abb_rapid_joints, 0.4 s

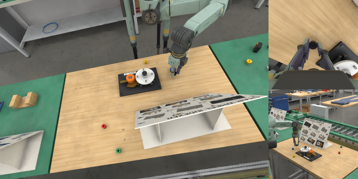R joints -75 99 78 129 76 93 87, 585 60 52, 0 0 -100, 61 -79 0, 25. Torso joints 608. Base. Camera 1009 -139 674, -50 -6 -86, 13 98 -14
MoveAbsJ [-75.1,98.6,78.5,128.7,76.0,93.4,87.4], vmax, fine, tool0;
g_MoveTo 25.1;
Set_torso [607.7];
Set_base [0.0,0.0,0.0];

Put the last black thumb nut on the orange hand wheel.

MoveAbsJ [-67.9,109.4,72.6,126.1,64.2,92.0,54.9], vmax, fine, tool0;
g_MoveTo 0.0;
